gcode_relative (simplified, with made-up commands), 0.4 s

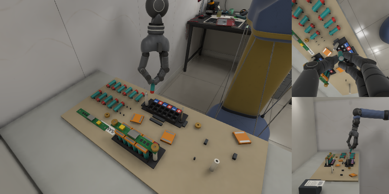R 692 -534 166, 23 4 -97, -70 70 -13, 3, tips 0 -15 177, 15 16 179, -15 4 175. Base. Camera 1147 -311 529, -64 -37 -67, -46 88 -5

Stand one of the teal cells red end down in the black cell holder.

G91 G1 X7.9 Y3.6 Z-2.8 A-0.4 B5.4 C4.4 S0.0
